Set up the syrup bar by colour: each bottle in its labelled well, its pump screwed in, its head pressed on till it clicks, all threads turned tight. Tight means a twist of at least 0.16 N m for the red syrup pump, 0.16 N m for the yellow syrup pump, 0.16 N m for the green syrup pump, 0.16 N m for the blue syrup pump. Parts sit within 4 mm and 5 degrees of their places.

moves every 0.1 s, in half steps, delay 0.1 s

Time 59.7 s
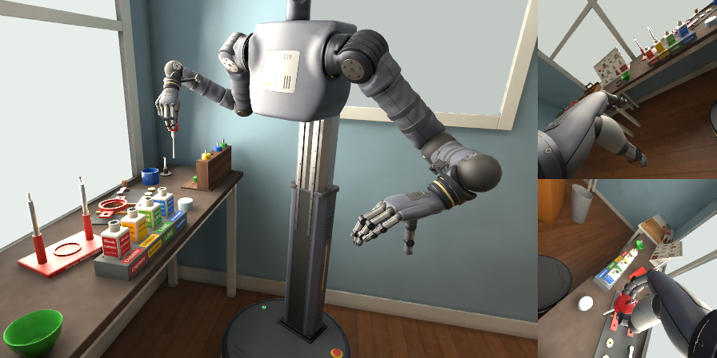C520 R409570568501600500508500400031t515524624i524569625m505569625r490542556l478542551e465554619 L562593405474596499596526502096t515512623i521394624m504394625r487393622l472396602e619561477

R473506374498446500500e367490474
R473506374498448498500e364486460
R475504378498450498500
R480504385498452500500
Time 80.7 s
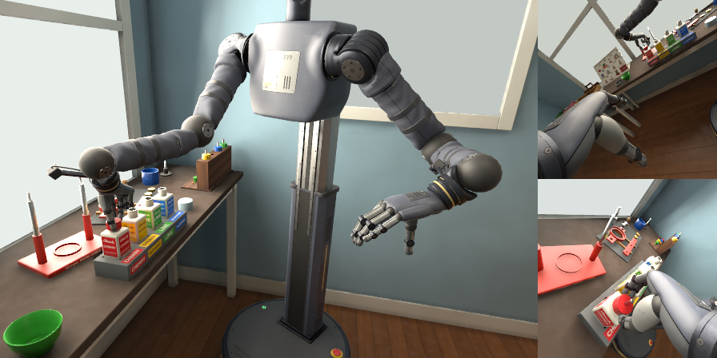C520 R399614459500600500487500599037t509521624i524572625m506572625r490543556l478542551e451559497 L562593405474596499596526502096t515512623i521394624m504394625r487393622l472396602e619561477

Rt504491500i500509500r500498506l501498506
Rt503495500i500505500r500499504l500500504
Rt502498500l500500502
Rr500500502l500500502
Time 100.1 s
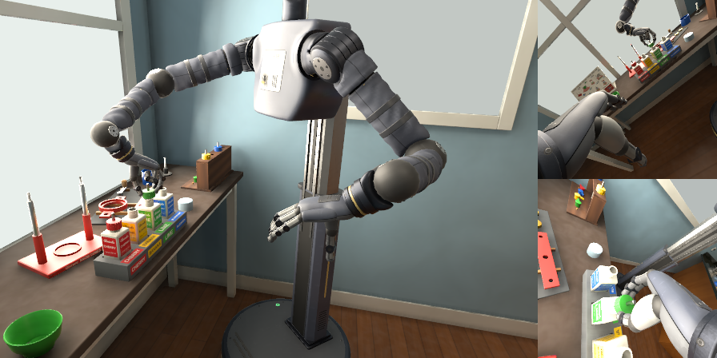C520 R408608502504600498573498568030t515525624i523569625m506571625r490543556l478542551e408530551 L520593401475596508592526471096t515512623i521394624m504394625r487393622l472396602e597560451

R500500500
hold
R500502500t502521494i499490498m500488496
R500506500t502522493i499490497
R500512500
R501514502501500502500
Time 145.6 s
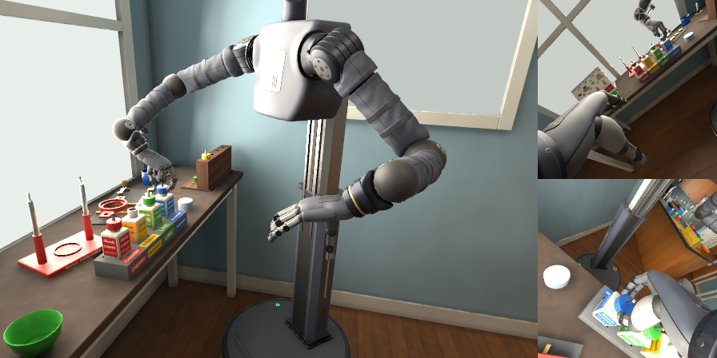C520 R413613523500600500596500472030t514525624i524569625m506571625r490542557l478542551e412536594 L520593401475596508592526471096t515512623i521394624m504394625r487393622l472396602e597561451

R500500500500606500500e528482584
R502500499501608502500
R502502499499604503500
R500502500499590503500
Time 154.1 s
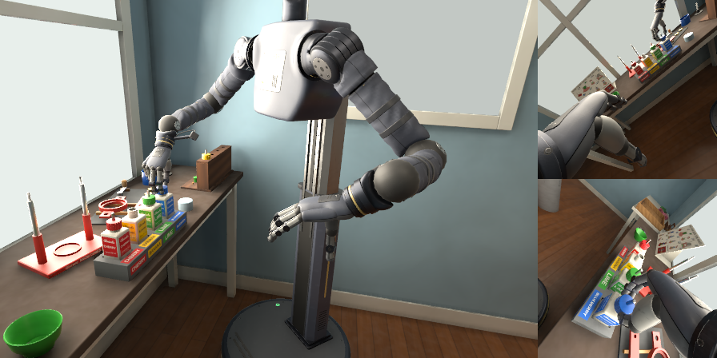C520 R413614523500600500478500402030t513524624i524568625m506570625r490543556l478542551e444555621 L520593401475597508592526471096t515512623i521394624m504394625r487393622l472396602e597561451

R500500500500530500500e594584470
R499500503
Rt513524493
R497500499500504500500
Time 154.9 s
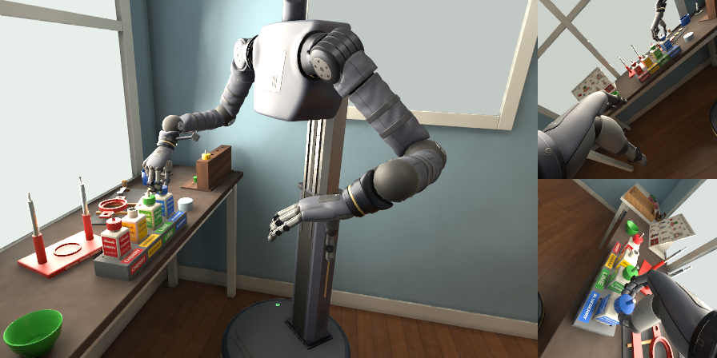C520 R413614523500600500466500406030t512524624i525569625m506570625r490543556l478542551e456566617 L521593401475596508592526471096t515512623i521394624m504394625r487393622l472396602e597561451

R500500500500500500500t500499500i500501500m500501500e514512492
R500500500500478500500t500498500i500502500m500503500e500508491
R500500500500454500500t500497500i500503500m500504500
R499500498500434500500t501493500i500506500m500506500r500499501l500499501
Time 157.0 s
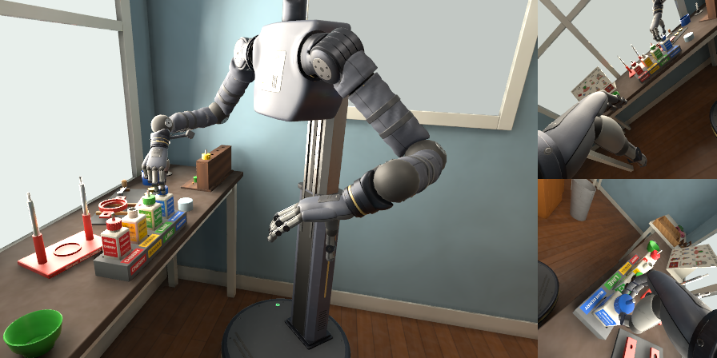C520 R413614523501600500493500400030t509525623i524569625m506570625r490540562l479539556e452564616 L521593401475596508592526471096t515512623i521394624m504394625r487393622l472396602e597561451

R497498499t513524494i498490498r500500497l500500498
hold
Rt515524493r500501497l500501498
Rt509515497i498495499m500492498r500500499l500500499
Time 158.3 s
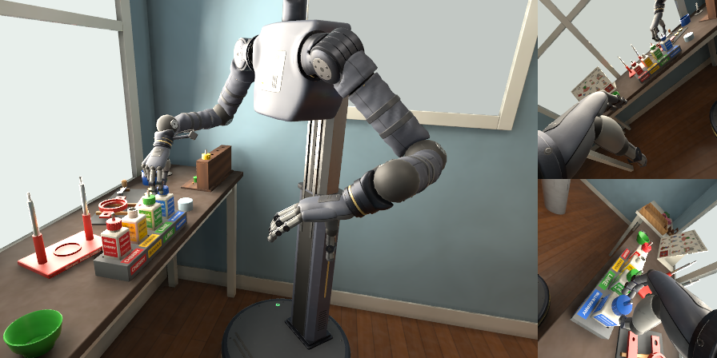C520 R413614523500600499485499401039t508519624i524572626m506573626r491540560l479540554e453565616 L520593401475596508592526471096t515512623i521394624m504394625r487393622l472396602e597561451

Rt505501501r500500502l500500503
Ri500501500m500501500r500500502l500500503
hold
Rr500500502
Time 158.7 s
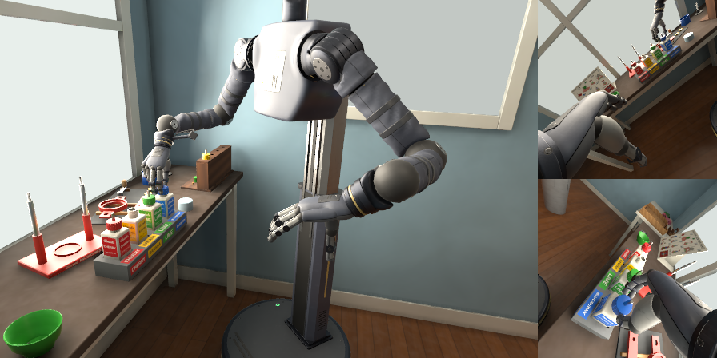C520 R413614523500600499485499401039t514520625i524574626m506574626r491540564l478539558e453565616 L520593401475596508592526471096t515512623i521394624m504394625r487393622l472396602e597561451

Rr500500502
R500492500t501494500i500506500m500505500l501500501
R501474502t501491500i500509500m500509500r500500502
R502448504
R501420508502502499500
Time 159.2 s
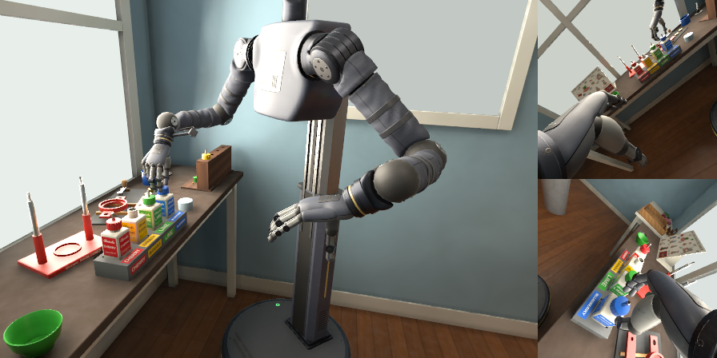C520 R413608523500600499485499401054t515513625i524581626m506582626r491540566l479539559e452563617 L520593401475596508592526471096t515512623i521394624m504394625r487393622l472396602e597561451

R506412528502506499500
R514436572500512500500e542470556
R522468606500518500500e597482567
R527488623500522500500e619476568
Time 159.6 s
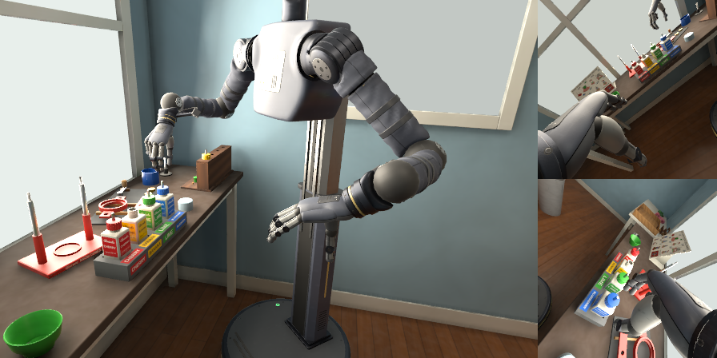C520 R415594537500600499476499403057t515511625i524582626m506583626r491540566l479539559e460558628 L520593401475597508592526471096t515512623i521394624m504394625r487393622l472396602e597561451

R526496626502524499500e623460567
R526498624502522499500e623454553
R523498623502522499500e628460534
R523500623502522499500e634488503
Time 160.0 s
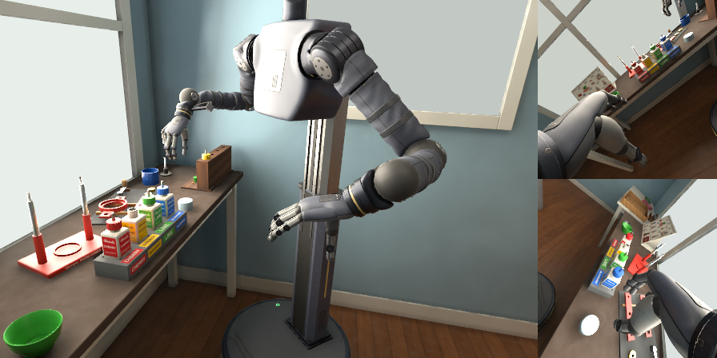C520 R421593563500600499460499408057t515511625i524582626m506583626r491540566l479539559e487549639 L520593401475596508592526471096t515512623i521394624m504394625r487393622l472396602e597561451

R524498625502520499500e631512471
R524498627502520499500e616524452
R524498627502520499500e594526446
R526500626502522499500e574520450
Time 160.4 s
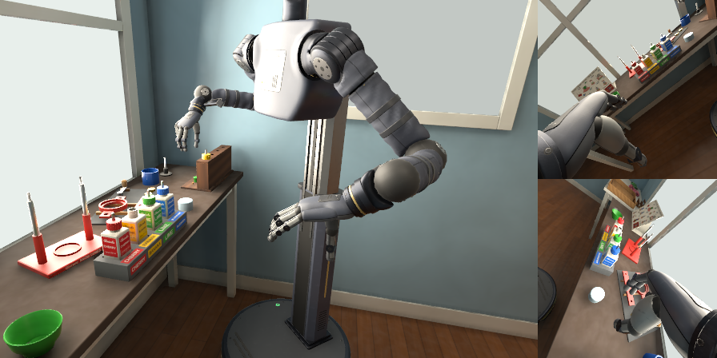C520 R426592590500600499447499415057t515511625i524582626m506583626r491540566l479539559e512553630 L521593401475596508592526471096t515512623i521394624m504394625r487393622l472396602e597561451

R526502626502524499500e557516456
R526506624502524499500e537514464
R523516614501520497500e524506479
R519532590501516497500
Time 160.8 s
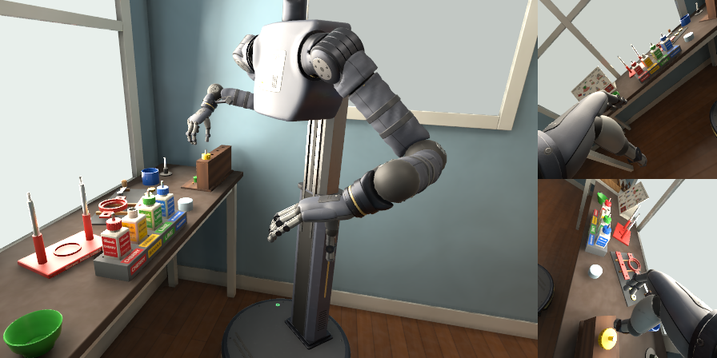C520 R432593618500600500433500426057t515511625i524582626m506583626r491540566l479539559e521556623 L521593401475596508592526471096t515512623i521394624m504394625r487393622l472396602e597561451

R513544560502512499500
R506548530
R502538510
R501520502
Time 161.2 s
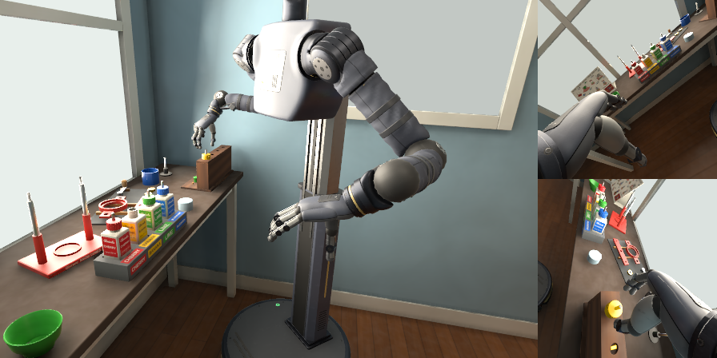C520 R433602623500600500430500428057t515511625i524582626m506583626r491540566l479539559e522557621 L520593401475596508592526471096t515512623i521394624m504394625r487393622l472396602e597561451

hold
hold
R500510500t500503500i500498500m500497500
R500522500t500505500i500495500m500495500
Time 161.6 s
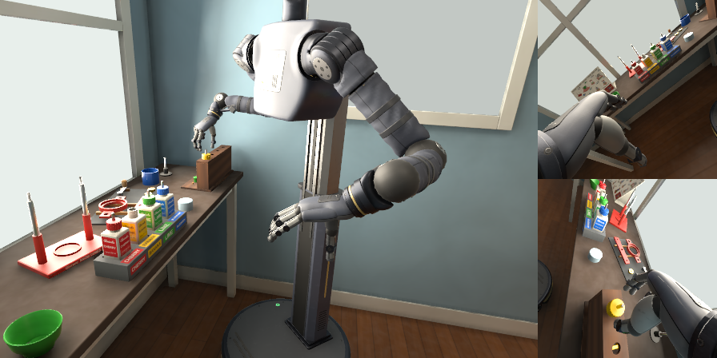C520 R433603624500600500430501428056t515511625i524582626m506583626r491540566l479539559e522557620 L521593401475596508592526471096t515512623i521394624m504394625r487393622l472396602e597561451

R500528500m500495500
R500530500t501506499m500497499r499500499
R500528500t500501500r499500500
R500522500m500499500
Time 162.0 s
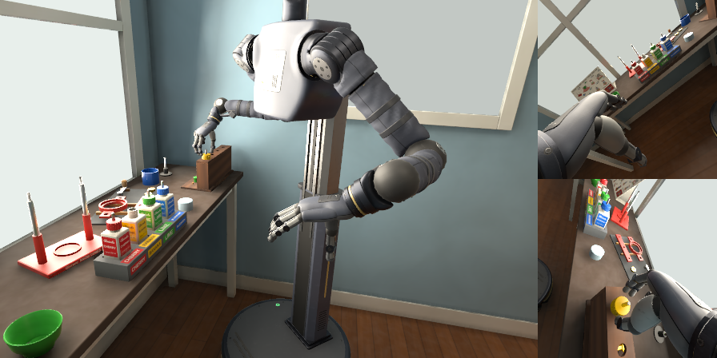C520 R433609624501600500430501428045t515518624i524578626m506578625r490540566l479539559e521559619 L520593401475596508592526471096t515512623i521394624m504394625r487393622l472396602e597561451

R500512500t500499500
hold
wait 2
Rt500508500i500491500m500491500
Rt500503500i500498500m500498500
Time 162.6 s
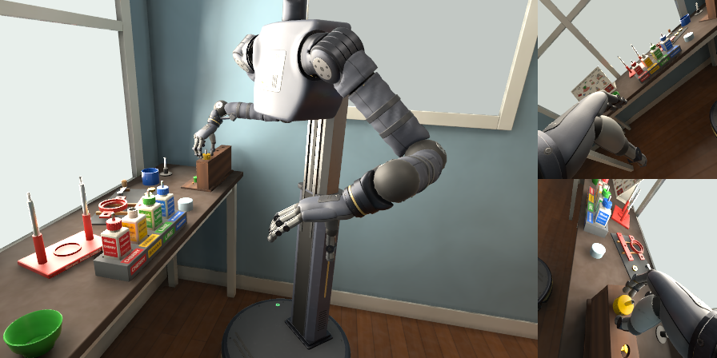C520 R433611624500600500430501428043t515518624i524576626m506576626r490540566l479539560e521559618 L520593401475596508592526471096t515512623i521394624m504394625r487393622l472396602e597561451

Rt500510498i499495499m500495498r500500498l500500499
Rt500504500i500494500m500494500r501500500l500499500
Ri500495500m500495500
Rt500501500i500501500m500501500r500500501
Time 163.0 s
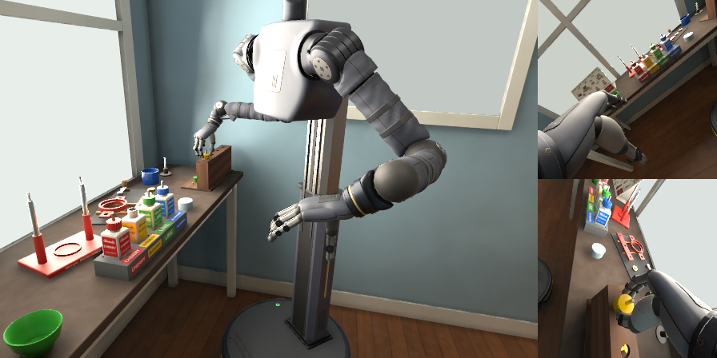C520 R433611624500600500430501428033t515522625i524570626m506570626r491540566l479539559e521559618 L520593401475596508592526471096t515512623i521394624m504394625r487393622l472396602e597561451

Rt501511498i499499499m500499498r500501498l500501499
Rt502518495i499495498m500495497r500500497l501500497
R500490500t502519495i499492498m500491497r500500497l501500497
R500472500t501518495i499490498m500489497r500500497l501501497
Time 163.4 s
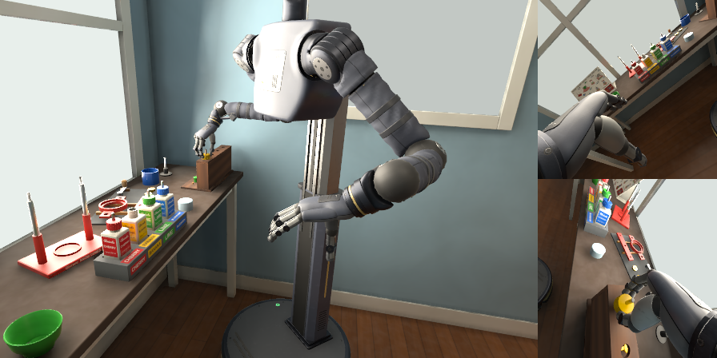C520 R433610624501600500430501428031t516525624i523571625m506572625r491540563l479539557e521559619 L520593401475596508592526471096t515512623i521394624m504394625r487393622l472396602e597561451

R499444498r500500497l501500497
R499416498r500500497l500500498
R500400500t501518495r500500497l500500498e500478524
R500396500e488498512
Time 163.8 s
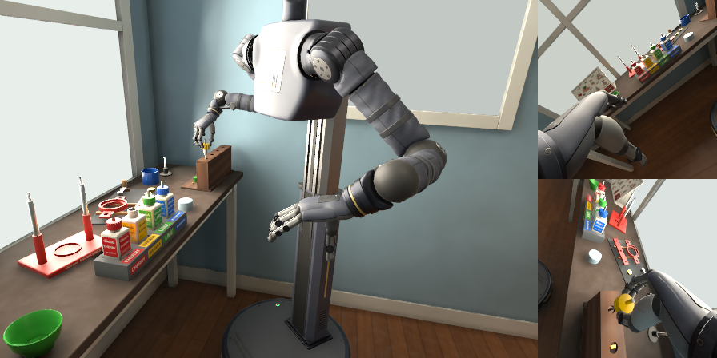C520 R433591623500600501430501428031t515525624i523570625m507571625r491540559l479539554e522555623 L520593401475596508592526471096t515512623i521394624m504394625r487393622l472396602e597561451

R500412500r499501497l500501498e482502510
R500438500
R501464502
Rr500501499l500501499
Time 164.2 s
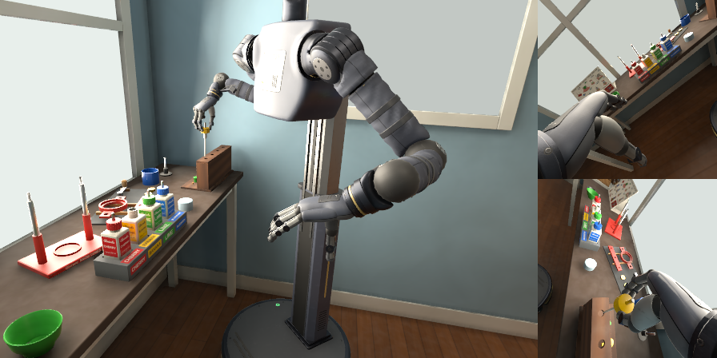C520 R433579623500600500430500428031t515525624i523570625m507571625r490541557l479540552e520554625 L520593401475596508592526471096t515512623i521394624m504394625r487393622l472396602e597561451

R500498500
hold
Rr500501499l500501499
hold
R500496500
R499480498500498500500
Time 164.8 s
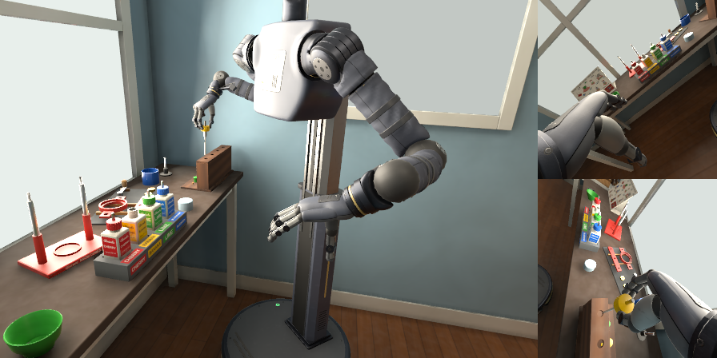C520 R433579623500600500430501428031t515525624i523570625m507571625r490542556l478542551e520554625 L520593401475596508592526471096t515512623i521394624m504394625r487393622l472396602e597561451

R496464486500492500500
R488468446500472500500
R480482404500450500500
R475490382499438498500
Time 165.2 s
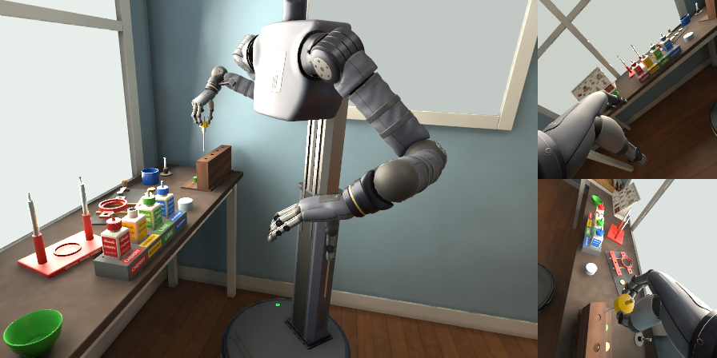C520 R431573616500600501441501419031t515525624i523570625m507571625r490542556l478542551e513552631 L521593401475596508592526471096t515512623i521394624m504394625r487393622l472396602e597561451

R473494379497434499500
R473496379498432501500
R473496377498432501500
R474494374498432501500
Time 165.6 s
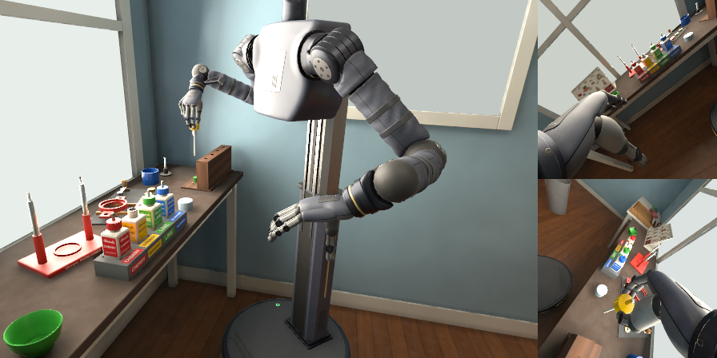C520 R426572589501600501487501401031t515525624i523570625m507571625r490542556l478542551e491550638 L520593401475596508592526471096t515512623i521394624m504394625r487393622l472396602e597561451

R474494374497434499500
R476496389497444499500
R479496407498454501500
R483496416498460501500
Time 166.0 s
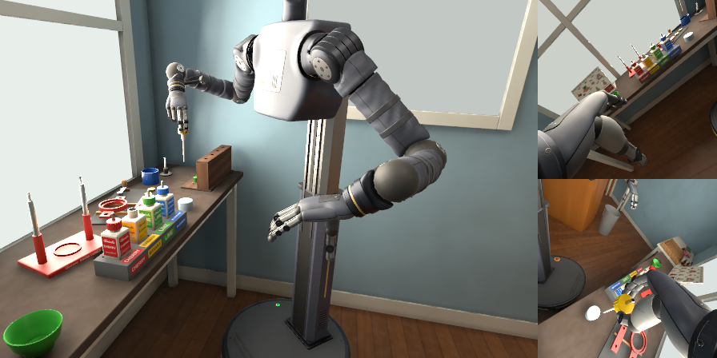C520 R420571562501600501536501407031t515525624i523570625m507571625r490542556l478542551e459539640 L520593401475597508592526471096t515512623i521394624m504394625r487393622l472396602e597561451

R486496432498468501500e393420485
R487498449498476501500e425454478
R489498455497480499500e447508464
R489498455497482499500e457544451
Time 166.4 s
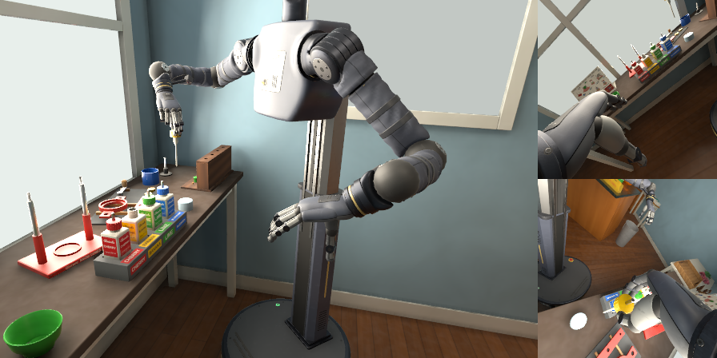C520 R418571551501600502553501415031t515525624i523570625m507571625r490542556l478542551e440530635 L520593401475597508592526471096t515512623i521394624m504394625r487393622l472396602e597561451

R489498455498480501500e461554445
R488498448498476501500
R483498427498466501500
R481496406500456500500
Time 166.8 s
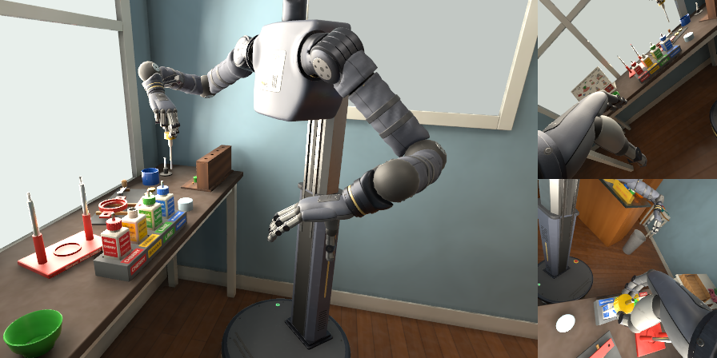C520 R416570540501600501567500426031t515525624i523570625m507571625r490542556l478542551e430543619 L520593401475596508592526471096t515512623i521394624m504394625r487393622l472396602e597561451

R477494388500444500500e420528352
R475494378500436500500e416486347
R474494376500434500500e419450348
R476494380498434501500e433430350
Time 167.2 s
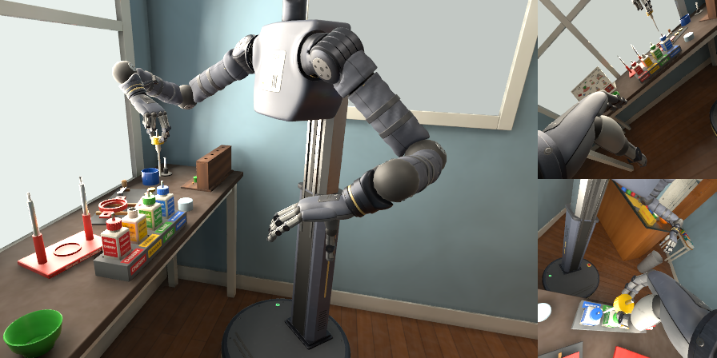C520 R410570512502600502594499467031t515525624i523570625m507571625r490542556l478542551e413542586 L520593401475597508592526471096t515512623i521394624m504394625r487393622l472396602e597561451

R477498381498434501500e452420344
R475504378498436501500e474414335
R475516393499444503500e497428347
R480530419499454503500e513446374
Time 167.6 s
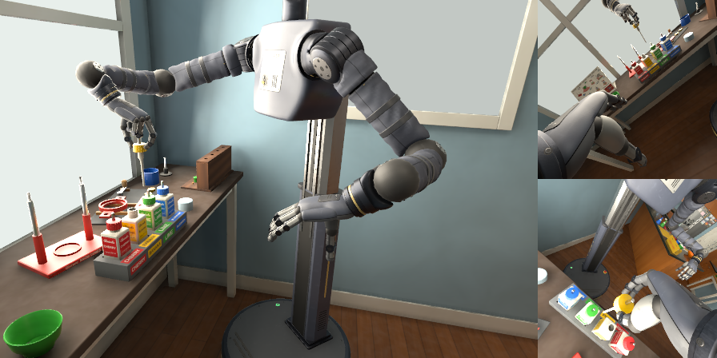C520 R405570490501600502600499509031t515525624i523570625m507571625r490542556l478542551e407525552 L520593401475597508592526471096t515512623i521394624m504394625r487393622l472396602e597561451

R490540452500470500500e518468416
R493542479498488501500e514494457
R496534495
hold
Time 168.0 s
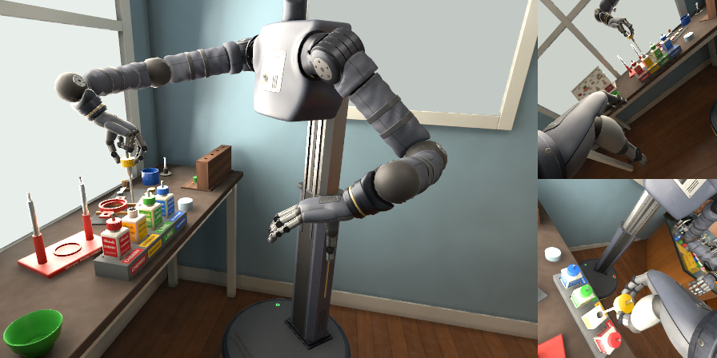C520 R403578480501600502596499527031t515525624i523570625m507571625r490542556l478542551e410522539 L521593401475596508592526471096t515512623i521394624m504394625r487393622l472396602e597560451

hold
hold
R502502499
R503516501501500502500
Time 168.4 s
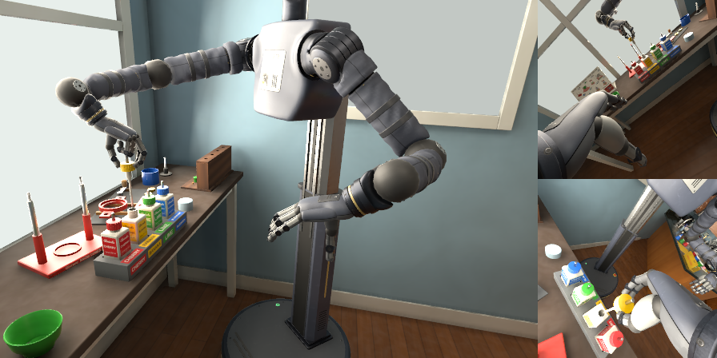C520 R403579480500600502596499526031t515525624i523570625m507571625r490542556l478542551e410522539 L520593401475596508592526471096t515512623i521394624m504394625r487393622l472396602e597561451

R503534501
R501558502
R500578500
R500590500
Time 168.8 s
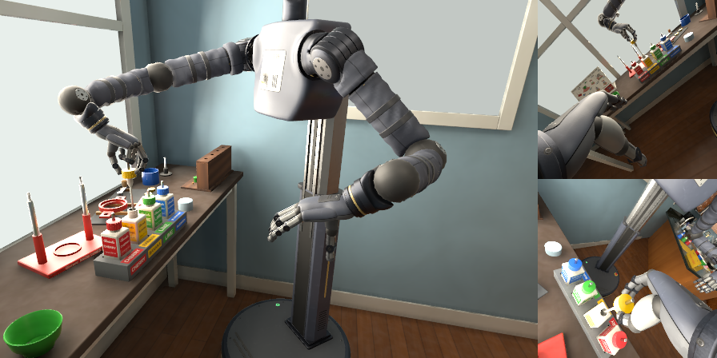C520 R403589480500600502596500526031t515525624i523570625m507571625r490542556l478542551e412527537 L520593401475596508592526471096t515512623i521394624m504394625r487393622l472396602e597561451

R500590500
R500574500
R502552499
R500526500
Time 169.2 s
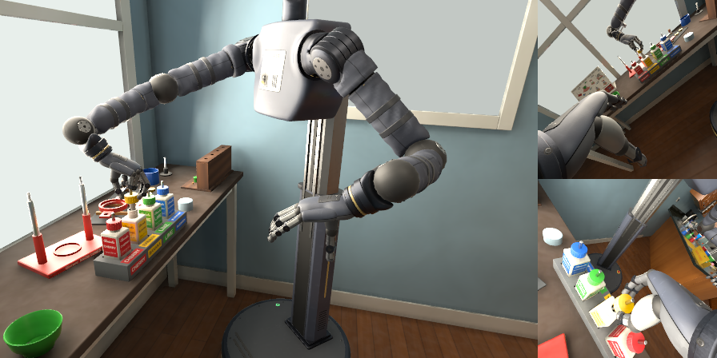C520 R403606480500600502596499526031t515525624i523570625m507571625r490542556l478542551e418534531 L520593401475596508592526471096t515512623i521394624m504394625r487393622l472396602e597561451

hold
R500498500
hold
Rt501520494i499490498r499501500
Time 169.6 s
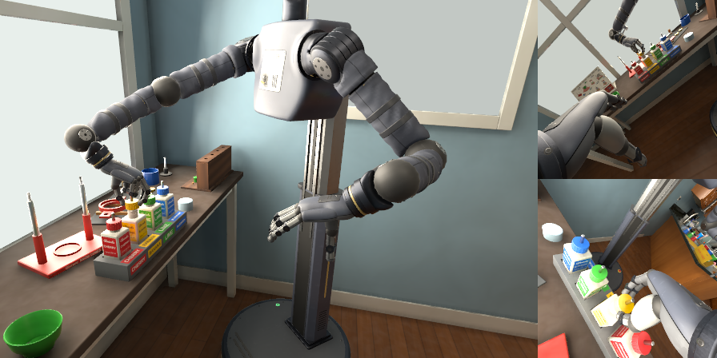C520 R403608480500600502596500526031t515525624i523570625m507571625r490542556l478542551e418535531 L520593401475596508592526471096t515512623i521394624m504394625r487393622l472396602e597561451

Rt501522494i499489498m499489497e496492495
Rt501522493e495484493
Rm499488496e494480492
Re494478492
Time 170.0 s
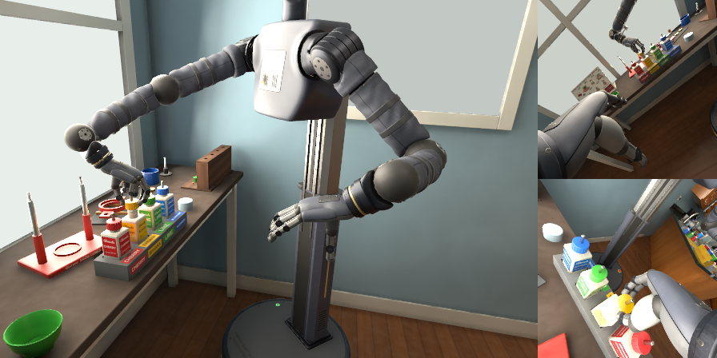C520 R403608480500600502596500526030t515525624i524570625m506571625r489543556l478542551e418532530 L520593401475596508592526471096t515512623i521394624m504394625r487393622l472396602e597560451

Re494480492
Re496480491
Re498482490
R500502500
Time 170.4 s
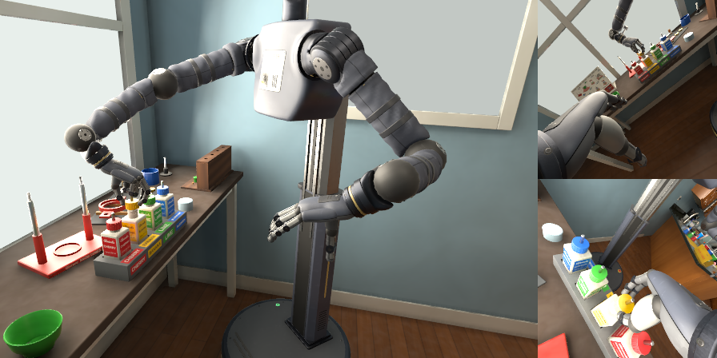C520 R403608480500600502596500526030t515525624i524570625m506571625r489543556l478542551e417527528 L520593401475596508592526471096t515512623i521394624m504394625r487393622l472396602e597560451

R500510500
R500516500501500497500
R500520500
R501518502500512500500
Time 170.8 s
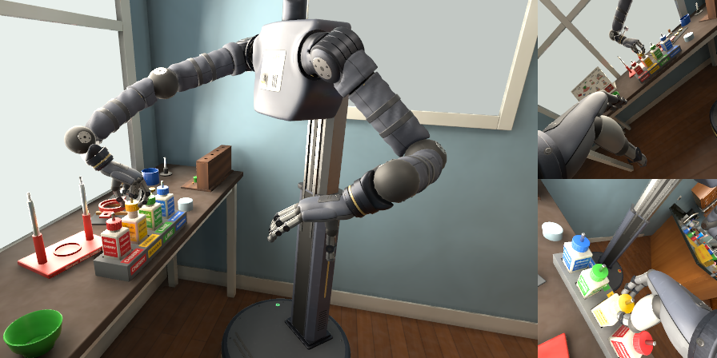C520 R403610480501600502596499526030t515526624i524570625m506571625r489543556l478542551e420530525 L520593401475596508592526471096t515512623i521394624m504394625r487393622l472396602e597560451

R501510502501536502500
R499502503500566500500
R499504503498594501500
R499504503498612501500e440476628
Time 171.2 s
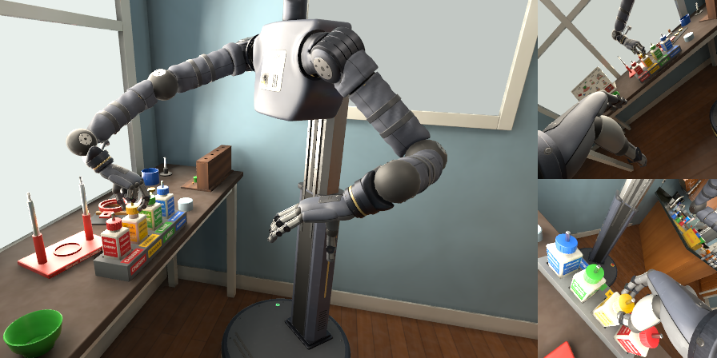C520 R404612480501600503600500492030t515525624i524570625m505571625r489543556l478542551e412528540 L521593401475596508592526471096t515512623i521394624m504394625r487393622l472396602e597560451

R498504501498618501500
R498504501499616498500
R500502500499608498500
R500502500498596501500e483440542
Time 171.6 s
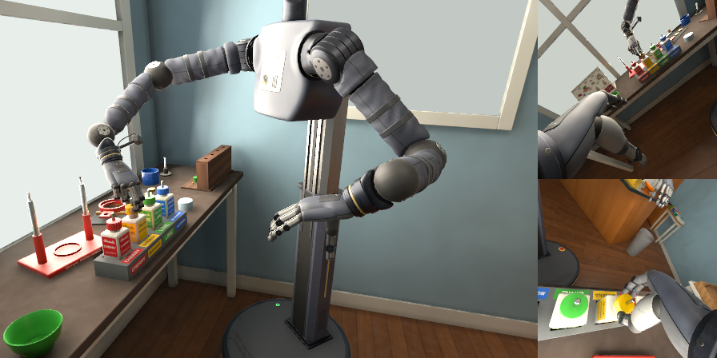C520 R404612480502600502560500420030t515525624i524570625m505571625r489543556l478542551e404521562 L521593401475596508592526471096t515512623i521394624m504394625r487393622l472396602e597561451

R500502500498566501500
R498502501498536501500
R500502500500522500500t503522493i498489497
R500502500500518500500
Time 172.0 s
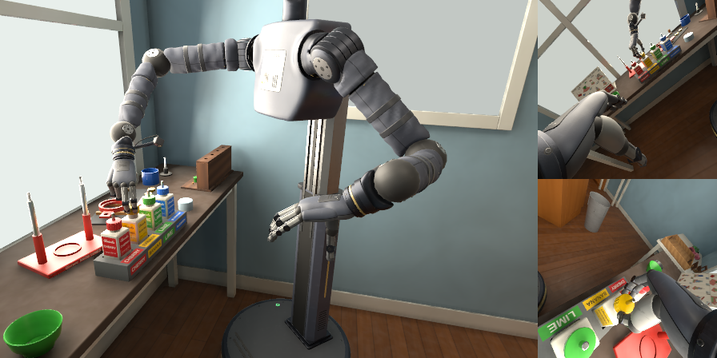C520 R404612480502600500522499402030t515525624i524570625m505571625r489543556l478542551e402512562 L521593401475596508592526471096t515512623i521394624m504394625r487393622l472396602e597561451

R500502500500516500500
R500502500500516500500
R499502498500518500500
R500502500500518500500
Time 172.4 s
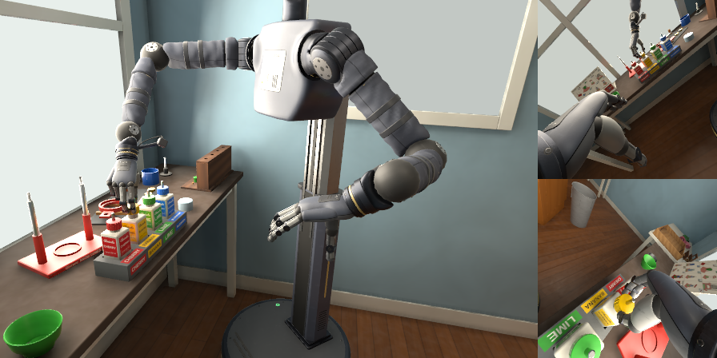C520 R404612480502600499509499400030t515525624i524570625m505571625r489543556l478542551e403507559 L521593401475596508592526471096t515512623i521394624m504394625r487393622l472396602e597561451

R500502500500516500500
R501500497500516500500
R499500498500516500500e505478476
R497502499500518500500e503492486
